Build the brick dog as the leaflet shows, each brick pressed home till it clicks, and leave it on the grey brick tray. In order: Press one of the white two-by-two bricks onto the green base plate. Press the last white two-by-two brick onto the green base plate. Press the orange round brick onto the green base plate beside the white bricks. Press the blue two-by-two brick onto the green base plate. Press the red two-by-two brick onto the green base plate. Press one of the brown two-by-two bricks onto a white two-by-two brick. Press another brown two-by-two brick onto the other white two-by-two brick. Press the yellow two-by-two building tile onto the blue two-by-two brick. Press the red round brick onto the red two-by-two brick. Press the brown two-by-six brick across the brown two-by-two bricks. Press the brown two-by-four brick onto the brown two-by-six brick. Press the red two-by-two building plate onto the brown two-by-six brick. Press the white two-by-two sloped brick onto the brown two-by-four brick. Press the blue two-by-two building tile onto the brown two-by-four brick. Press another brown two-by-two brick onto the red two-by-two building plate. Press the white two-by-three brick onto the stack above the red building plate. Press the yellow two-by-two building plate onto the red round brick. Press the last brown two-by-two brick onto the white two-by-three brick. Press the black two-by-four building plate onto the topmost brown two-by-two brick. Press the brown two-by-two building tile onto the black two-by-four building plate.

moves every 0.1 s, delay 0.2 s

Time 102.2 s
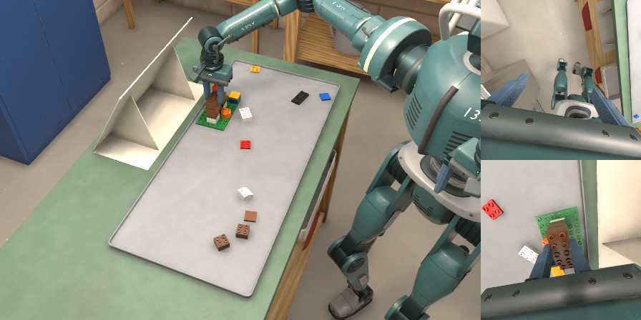C547 R481751541501600500407501536031e549671561 L600674374500600501444499583110e670622346

R500515500
R500515500
hold
hold
R500507500
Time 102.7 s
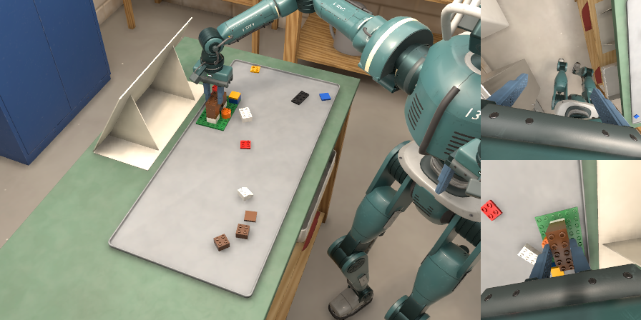C547 R481752541500600499407500536031e548671561 L601674374500600501444499583110e670622346

R501502500500500500510
R501501500
R500499500
hold
R500497500
R500487500
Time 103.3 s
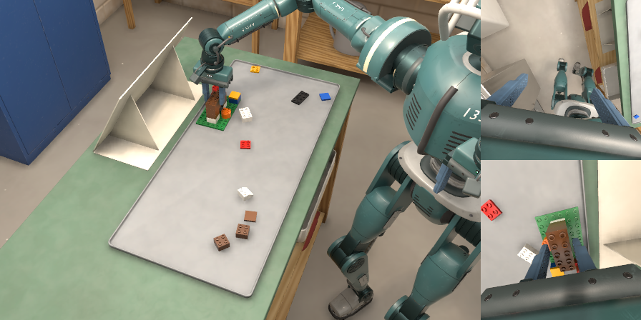C547 R481752541500600499407500536041e549671561 L600674374500600501444499583110e670622346

R501476498500499500500
R511477486500496500500
R521486473500493500500
R527502465500490500500
R531515461500488500500
